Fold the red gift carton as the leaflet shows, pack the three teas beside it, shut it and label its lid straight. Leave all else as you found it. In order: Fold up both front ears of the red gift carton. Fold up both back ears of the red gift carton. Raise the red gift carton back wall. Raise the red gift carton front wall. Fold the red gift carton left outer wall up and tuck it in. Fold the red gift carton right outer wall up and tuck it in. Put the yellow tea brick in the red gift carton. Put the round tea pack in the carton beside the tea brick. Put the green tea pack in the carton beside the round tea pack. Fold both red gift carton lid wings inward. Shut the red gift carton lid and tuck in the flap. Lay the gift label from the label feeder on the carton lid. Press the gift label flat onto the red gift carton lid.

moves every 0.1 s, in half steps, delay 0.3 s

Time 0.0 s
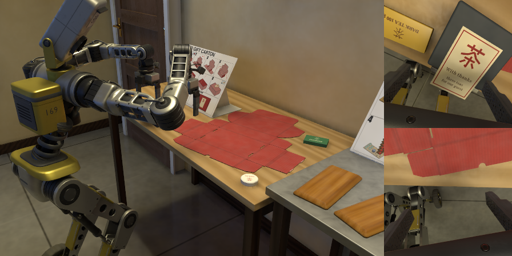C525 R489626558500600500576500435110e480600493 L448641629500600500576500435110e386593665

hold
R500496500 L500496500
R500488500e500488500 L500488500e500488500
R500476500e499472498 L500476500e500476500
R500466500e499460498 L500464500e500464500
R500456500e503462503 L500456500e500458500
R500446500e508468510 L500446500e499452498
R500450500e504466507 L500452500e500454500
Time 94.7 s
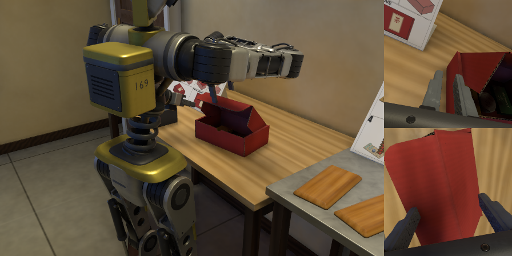C525 R527616573518597518567474569090e569569513 L499634602574547548563480425018e406575609

L558476529466500530494
L575496509457502523500
L594518486449504512493
L607536473446504507500e603522500
L611542468443504506500e597564493
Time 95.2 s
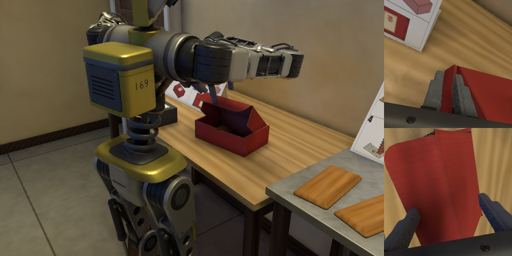C525 R527616573518597519568474569090e569569513 L513625612557576530568477430012e416555613

L593548469450512508500e582586486
L568548476461526511500e575590478
L550546479470534510500e572582468
L543548477473536509492
L534548482479530507500
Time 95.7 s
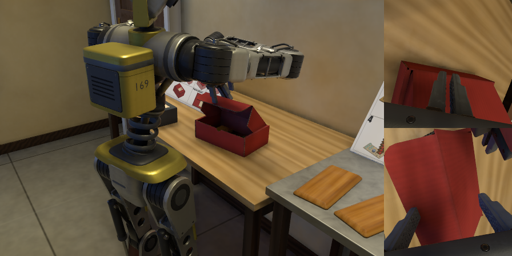C525 R527616573518597518568474569090e569569513 L540634606551585488565453441008e441562613

L523548488485522505500
L516548492489518504500
L504538488492512502500
L490526482
L486514488
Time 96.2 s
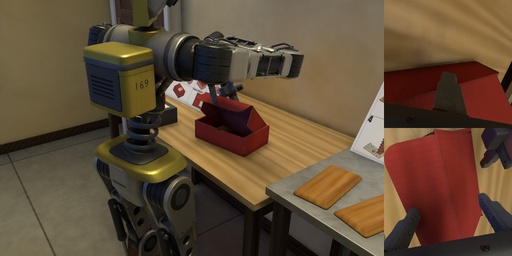C525 R527616573518597518568474569090e569569513 L549646601538583458552444436000e462579601

L492504496
hold
hold
R501512508500500500497 L496500508
R499524517500498500493 L494500515
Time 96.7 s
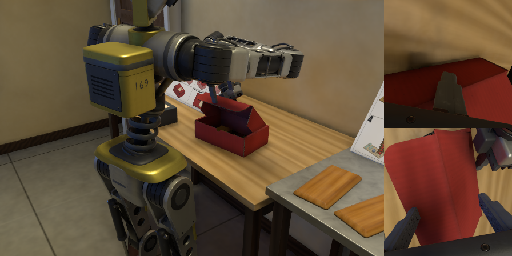C525 R527616573518597518567474569090e569569513 L548651598536582455550443435000e465583598

R501534516499498503500 L496500514
R504536511495500504491
R507534508490500509500
R508532510488500514489
R508530510483500518500
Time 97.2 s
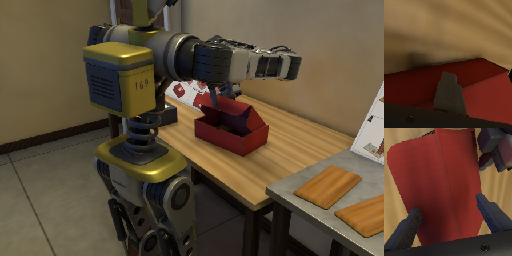C525 R527621575516597517567477570074e568571513 L547651600535582455550443435000e465583598

R507528508483500518492
R503528503499502503500
R499530498516502484500
R496532495525500475500e506504492
R496532495527500474500e504506492
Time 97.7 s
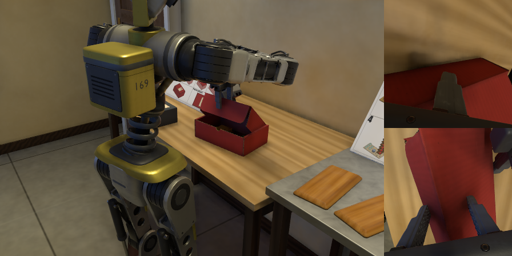C525 R529628577503600504569495572056e566575514 L547651600536582455550443435000e465583598

R496530495525500475500
R496530493522500478500
R494532494515500487500
R494532494505500496503
R493526492492500507500
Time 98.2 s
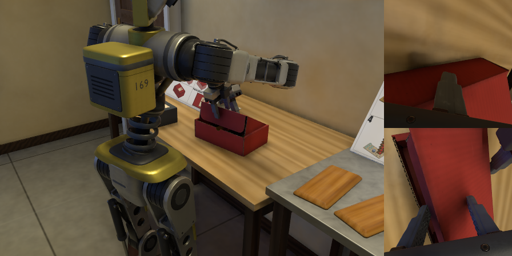C525 R527636575523594524565466568056e567577512 L547651600536582455550443435000e465583598

R493518492481500519500
R493516492475500525500
R493516492473500526503
R494516494473500526500
R496514495473500526500
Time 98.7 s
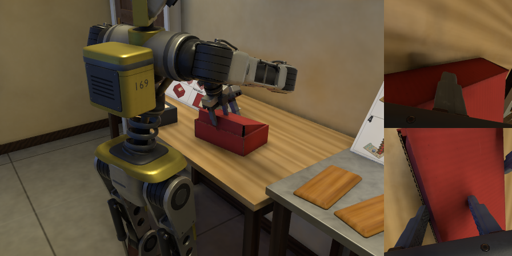C525 R525642573519596520567472569059e566581512 L547651600535582455550443435000e465583598

R496516495475500525500
R497516497476500525500
R497512497484500516500
hold
L500500500
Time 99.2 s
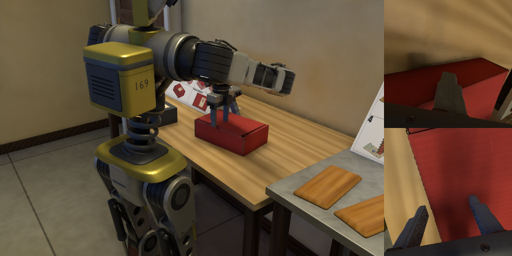C525 R524645572497600497569504572063e564583512 L547651600535582455550443435000e465583598

hold
hold
R496478493498500501500 L504470507
R494452487 L506440513
R503430478 L508420518504502499500
R518428467e534462476 L505418522512506498500e489450523
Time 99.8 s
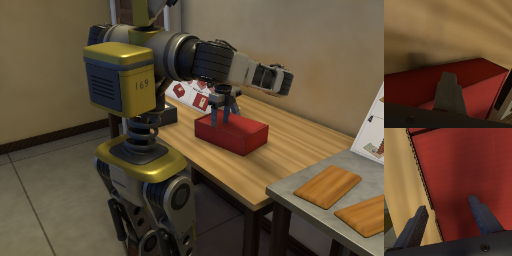C525 R524646572492599493569511572063e563584513 L547651600535582455550443435000e465583598

R544442450 L500418534534510493500e471432535
R567462436 L490424545551514489500
R583480431 L474440549561514488500
R586490430501498502500 L465456547562512490500
R586498430 L458470539561512493500
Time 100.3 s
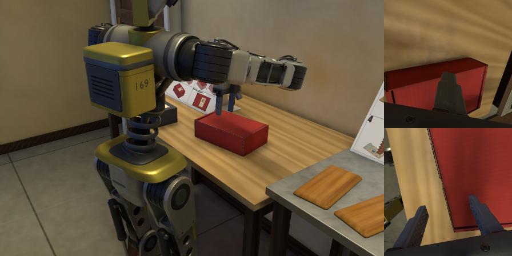C525 R530630563492599492569511571063e570577507 L548630607536587468545453424000e461571604

R587502431500500500500 L457476531557512494500
R587504431 L458484524554510497500e457454510
R586508430 L457486523552510498500
R586508428497500499500 L458488520551510500500
R586508428 L457490516551510500500
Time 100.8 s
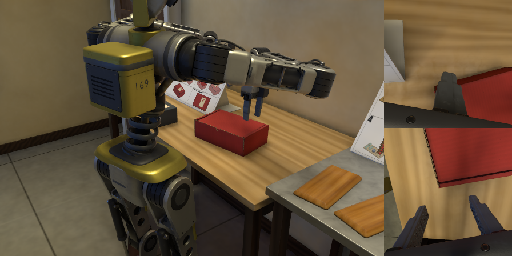C525 R553628544492599493569511572063e582574483 L538620618542590514533499406000e446555612

R584504428e499478420 L456490514551512502500
R578504430e496478430 L454490513554514503500
R549502457 L451488512554516503500
R518500486 L448492509554516503500
L446494507552518504500
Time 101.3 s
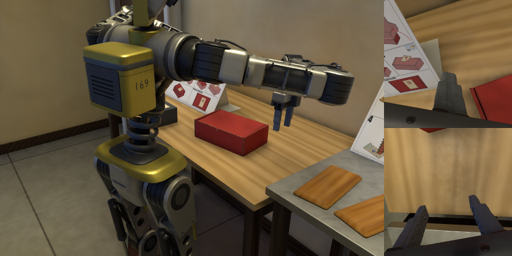C525 R576630525492599492569511572063e584570459 L526617622545575549523543413000e437549613

R498500501 L444496502548522505500e451532504
L442496498546524506500e432542503
Re500500500 L440498497542526505500e415548496
L439500493537528505500e401548486
L440502490532530502500e393540476
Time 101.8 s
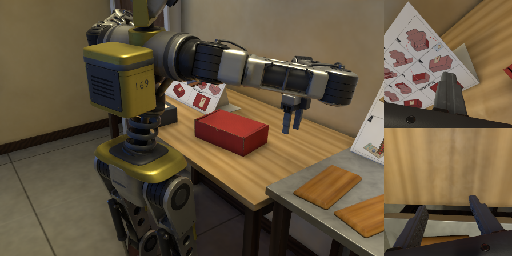C525 R580630521492599492569511572063e583568454 L512615624554548569507579439000e427552614

L439502488528530501500e386528466
L437504487523530501500e381522453
L439504486519530500500e387510444
L441506486516528499500
L443506485516526499500
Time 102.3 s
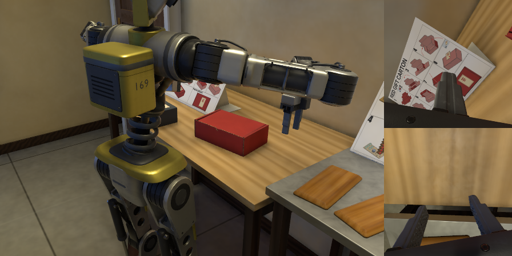C525 R580630521492599492569511572063e583568454 L495615621571529564492594466000e401563610

L444508485515524499514
L448508488512520498506
L450506489514516498519
L450506489516514497500
L452506488514512498500
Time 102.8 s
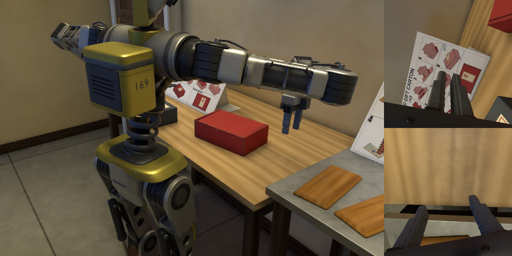C525 R580630521492599492569511572063e583568454 L480617617584521550486597482014e377562595

L470504491510508497500
hold
hold
hold
hold
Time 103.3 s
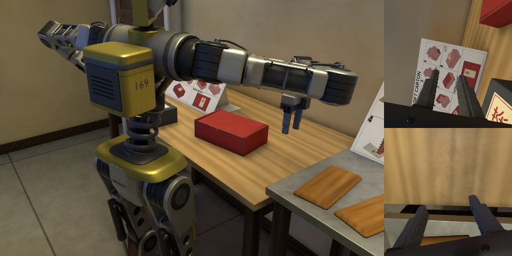C525 R580630521492599492569511572063e583568454 L469619615589514543488599494028e369559588

hold
B497500505
B490500519
L497498499 B482499535
R498498501 B477499544
B478499541
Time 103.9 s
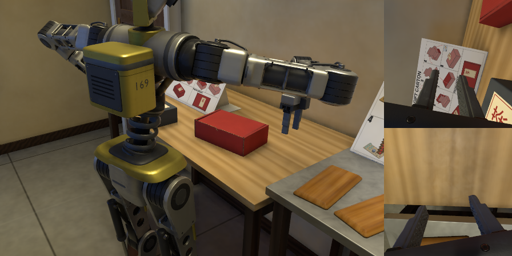C525 R579630522492599492568511573063e583568454 L467619614589514544488599494028e369560587

B486500526
hold
R502502499 L505502503
hold
hold
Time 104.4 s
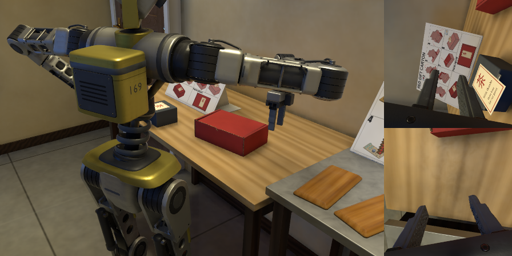C525 R569630529494599491558511580063e581568463 L446618606583513555489599493028e351559566

hold
hold
hold
L471522516
L444542533
L430550542
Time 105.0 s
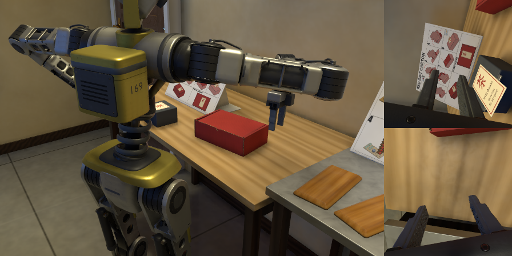C525 R569630529493599491559511580063e581568462 L447618607583514554489599493028e352560567

L435542540
L459526524
L486510509
L499502503499500503500
hold
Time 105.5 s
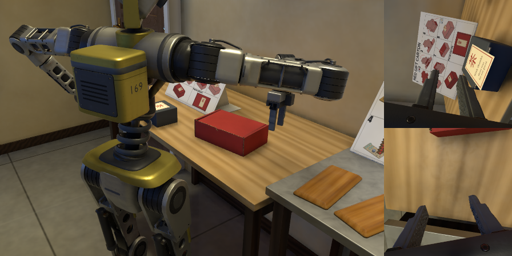C525 R569630529493599491559511580063e581568462 L434627615583513554489599493028e352560568

L500498500500500500500
hold
hold
L510530497
L517560494
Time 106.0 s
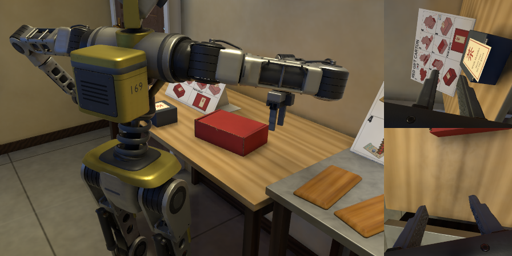C525 R569630529493599491559511580063e581568462 L432628616583514554488599492028e352560568

L524572496e545550548
L525568500
L532554508
L538536521500500500497
L540520525
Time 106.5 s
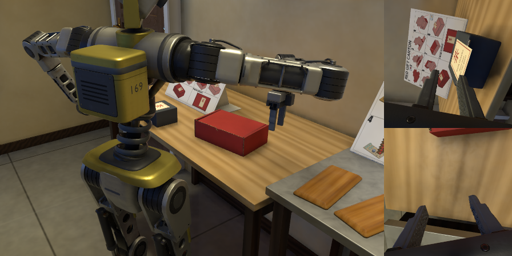C525 R569630529493599491559511580063e581568462 L436640615583514554488599493028e359566575

L534510520500500500489
L521500512
L508494504
L499494503
hold
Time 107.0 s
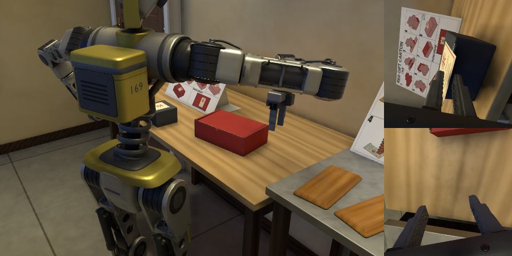C525 R569630529493599491559511580063e581568462 L446647620583513553489599493014e368575582

hold
L500500500501500502486
hold
hold
hold
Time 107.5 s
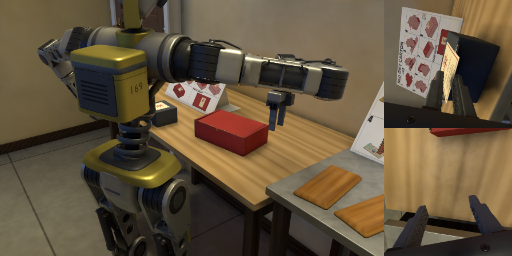C525 R569630529493599491559511580063e581568462 L446647620583514554488599493014e368575582

hold
L500500500500500500500
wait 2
R492500540505504496474 L492492494
R485500583508506493460 L486480490
R481500601511508490460 L484464489
R481500601515512487460 L494446494
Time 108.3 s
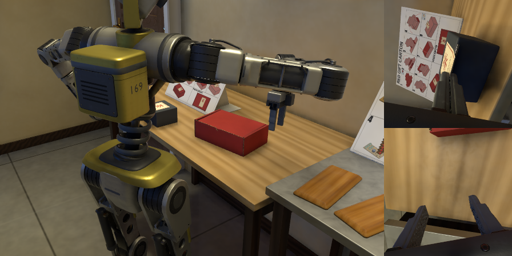C525 R569630529493599491559511580063e581568462 L446647620583514554488599493000e368575582

R482500600517512486500 L513446487500500500500
R482500600517512486460 L534454481
R482502600515510489478 L560468472500498500500
R483500594511508490500 L580478463
R490500560506504494500 L591486455500498500500e542530532
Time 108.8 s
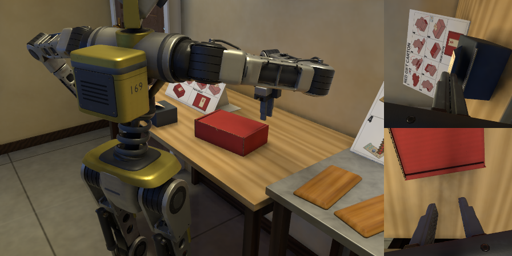C525 R565630553502600502566497575022e579572482 L444636618583514554488599493000e361568577

L590490454500498500500e552534538
Re502494499 L589494452500496500500e561542537
R501500497 L589500450501496502500e568548534
L589502450501496502500e580552531
L589500452500494500500e587556526
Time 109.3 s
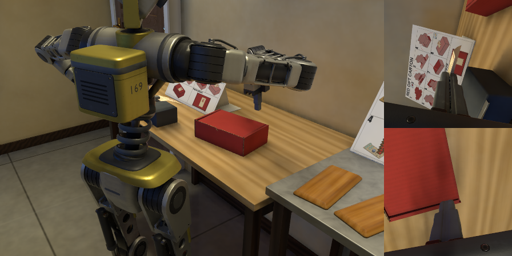C525 R561630572510599509569486571000e574573497 L465630608582514556488599492000e368573583

R500500500 L589502452500492500500e592558518
L589502450500492500500e598560510
L587500452500492500500e601556500
L587502452500490500500e604556489
L587500452500490500500e605552480
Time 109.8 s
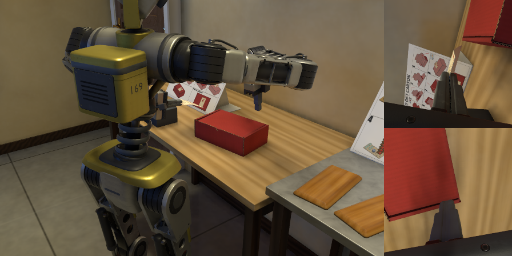C525 R561630572510599510569486571000e574573496 L488631595579515560488599492000e389587590

L587502450499490498500e604548472
L587500452499490498500e602542464
L587500452500492500500e599536455
L587500452500494500500e594528452
L582500454500494500500e585520451
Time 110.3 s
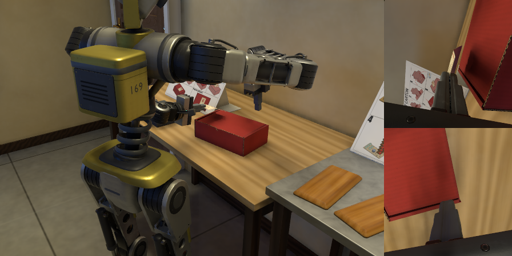C525 R561630572510599510569486571000e574573496 L512631582573514567489599491000e417601587

L551500470
L517500488
hold
L498500501
R497502503 L500502500
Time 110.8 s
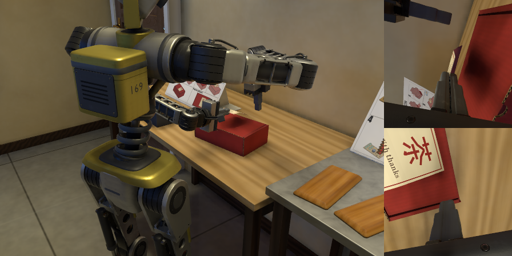C525 R561630572510599510569486571000e574572496 L533631570569514571490599490000e439608575

R481508519 L503518495500502500500
R461514536500502500500 L501536491498504501500
R451518543 L500540494
R451522543500502500500 L499534496497502503500
R461536536 L496532495494500506500
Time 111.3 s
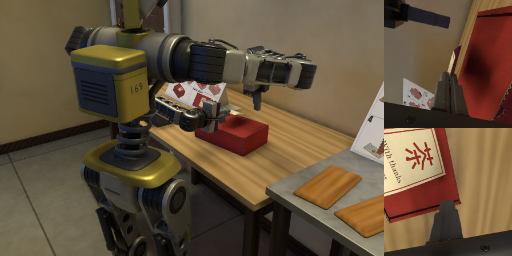C525 R560631573510599510569486571000e573573498 L533632570569514571490599490000e439608575

R471548526 L496528495492500507500
R484552516 L497516497496500506500
R494546506
R500534500 L500500500498500501500
R502520499 L500500500500500500514
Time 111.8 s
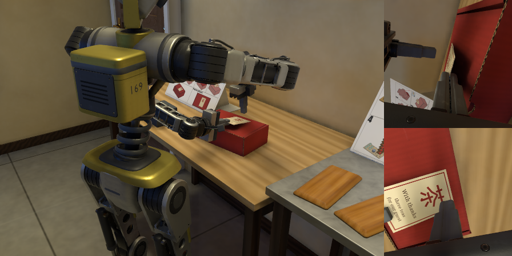C525 R549639583510599509570487570000e565578509 L532642568570520569486598486000e438611572

R500510500 L500500500500500500512
L500500500
hold
L499500498
L487500487e498500501
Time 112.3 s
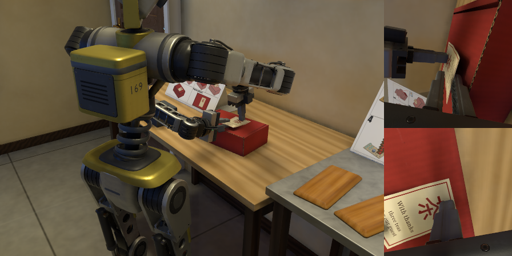C525 R548646584510599510570486570000e563581510 L532642568570521569485598486012e438611572

L474498473e491504499
L467498469e486508496
L470500472e488510496
L482500483
hold
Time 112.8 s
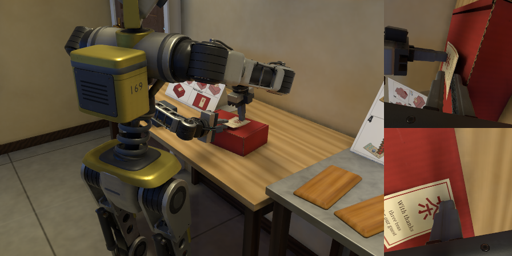C525 R548646584510599510570486570000e563581510 L530642565570521569485598485012e438611572

hold
hold
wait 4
R500492500 L475494513500500500508
R496480495 L449486525500500500515
R475480475e516488484 L437480531
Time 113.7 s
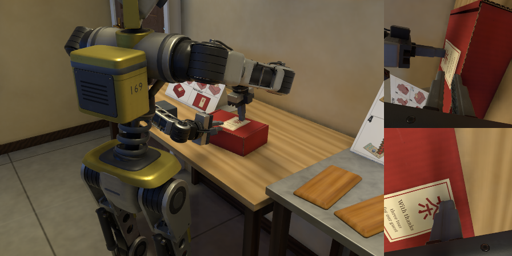C525 R548646584510599510570486570000e563581510 L525642561570521569485598485012e436613571

R456492456 L439480531500500500508
R465508465 L439480531e444476535
R487516487 L439482531500500500507e444474533
R500518500 L439482533e440474528
R500512500 L439482531502500499508e439472524
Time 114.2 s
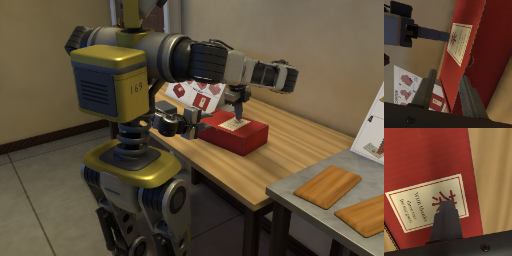C525 R543643579510599510570486570000e566580508 L513638567570521569485598485035e425610578

R498494501 L438482529e437468521
R494480496 L442482528e440468516
R475482475 L464490518
R455494454
R465508463 L500498500
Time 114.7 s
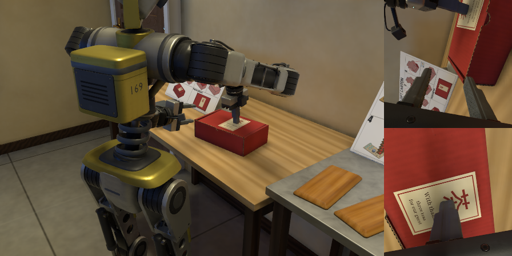C525 R541646577510599509570486570000e565581507 L497633575570521568485598486050e408602586

R487516485500502500500
R497518499
R498512501
R500496500
R503478495500500500514
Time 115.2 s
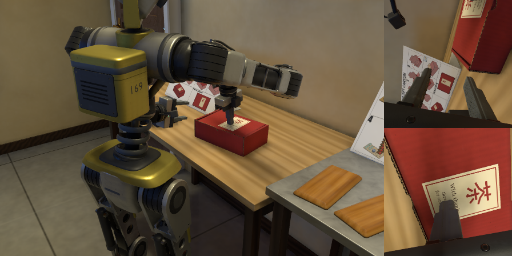C525 R535645570510599510571486570000e567582504 L492632577570521568485598486050e403599587

R516470472500500500510
R531470446500500500511
R539472432
R539472432500500500520 L500500500
R537472433e534472430
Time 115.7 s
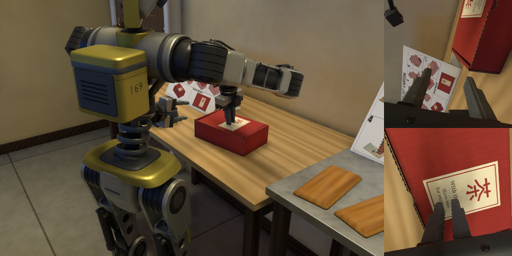C525 R536643568510599510571486569010e569581502 L492632578570521569485598486050e403599587

R537472433498500501510
R536474431
R536474431500500500510
R539472432
R536474438
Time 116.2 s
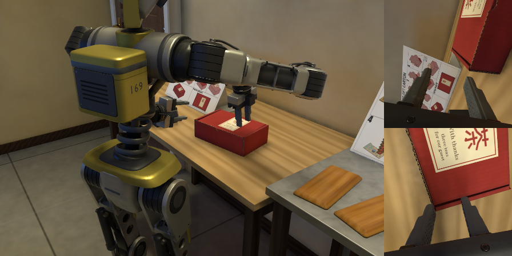C525 R546635550510599510571486569040e578575483 L492632578570521569485598486050e403599587

R521484462
R506496485
R500500500
hold
hold
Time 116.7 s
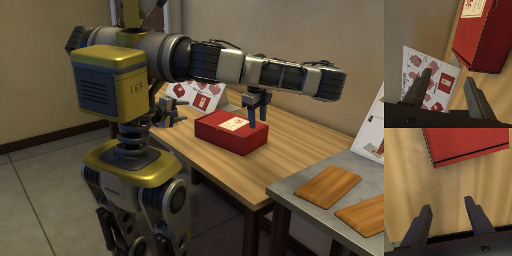C525 R555629534510599511571486569050e581570464 L492632577570521569485598486050e403599587

hold
hold
hold
hold
hold
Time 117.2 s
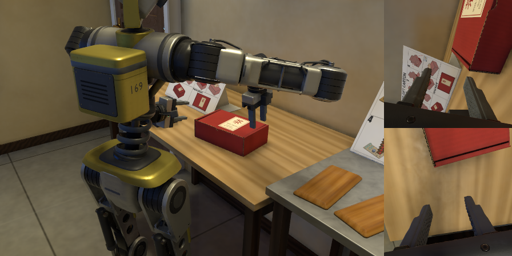C525 R555629534510599510571486569050e581569464 L492632578570521569485598486050e403599587

hold
hold
hold
hold
hold
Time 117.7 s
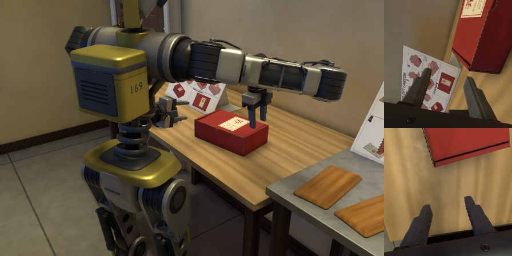C525 R555629534510599510571486569050e581569464 L492632578570521569485598486050e403599587

done
